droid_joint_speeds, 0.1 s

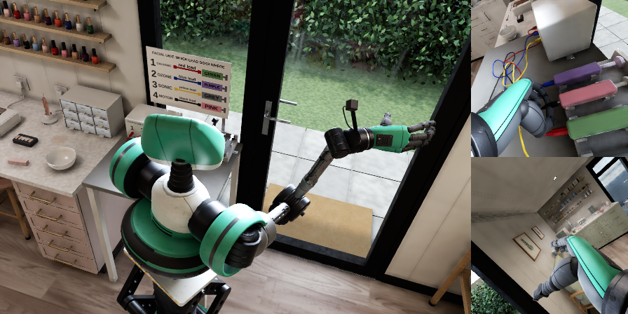R joints 73 -6 16 118 -33 -82 59, 485 -396 706, 100 0 -5, 1 -98 22, 96, tips 15 -12 123, 21 106 124, 4 106 125, -13 107 122, -28 104 102. L joints 34 11 8 66 -27 -96 115, 535 453 34, 32 5 -95, 55 -83 14, 0, tips 17 -36 105, 19 -57 107, 7 -46 62, -10 -43 55, -22 -42 51. Torso joints 331. Base. Camera -505 -615 1294, 59 48 -65, 67 -74 6

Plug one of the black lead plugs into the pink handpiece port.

[0.00, -0.01, -0.01, -0.01, -0.01, 0.01, 0.01, 0.00, 0.000, 0.000, 0.000, 0.000, 0.000, 0.000, 0.000, 0.000, 0.000, 0.000, 0.000, 0.000, 0.000, 0.000, 0.000, 0.28, -0.01, 0.06, -0.42, -0.02, 0.01, 0.20, 1.00, 0.000, 0.000, 0.000, 0.000, 0.000, 0.000, 0.000, 0.000, 0.000, 0.000, 0.000, 0.000, 0.000, 0.000, 0.000, 0.000, 0.000, 0.000, 0.00]
